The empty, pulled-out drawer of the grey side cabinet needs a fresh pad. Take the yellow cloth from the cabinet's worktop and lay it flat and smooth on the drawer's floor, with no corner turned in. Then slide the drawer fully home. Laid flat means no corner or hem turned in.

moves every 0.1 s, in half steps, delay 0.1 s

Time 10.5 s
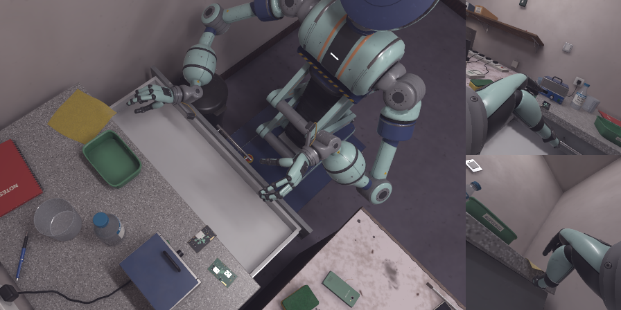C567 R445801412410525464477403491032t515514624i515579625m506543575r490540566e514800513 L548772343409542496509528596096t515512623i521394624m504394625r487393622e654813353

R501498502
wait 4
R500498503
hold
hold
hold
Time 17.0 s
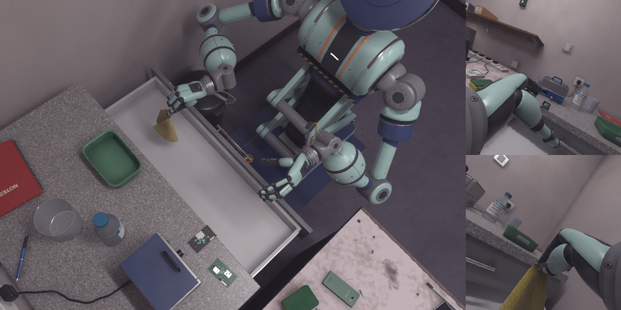C567 R478792402437570466438429467000t512540625i518549625m506545563r490543555e509795508 L548771343409542496508528596096t515512623i521394624m504394625r487393622e654813353

R551512461507488489500
R551516461505488490500
R553516460505488490500
R550516460505488490500
R548514461505490490500e505510451
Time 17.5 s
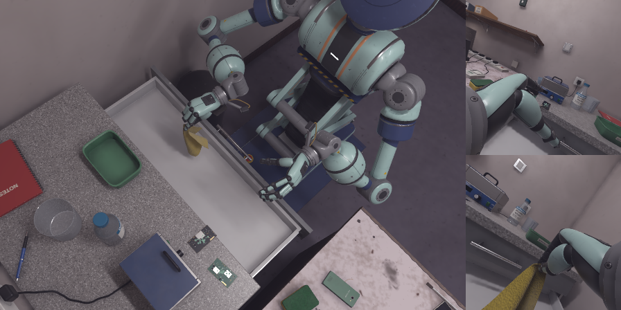C567 R491796391447577464436436457000t512540625i518549625m506545563r490543555e511800498 L548772343409542496508528596096t515512623i521394624m504394625r487393622e654813353

R542514466506490492500
R534510476505492493500
R521504487
hold
hold
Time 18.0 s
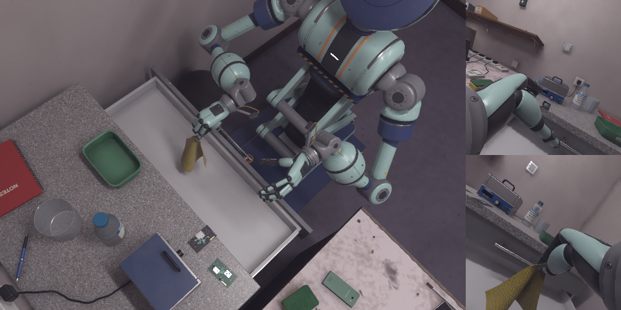C567 R500799385454581464436442450000t512540625i518549625m506545563r490543555e512802490 L548772343409542496508528596096t515512623i521394624m504394625r487393622e654813353

hold
hold
hold
hold
hold
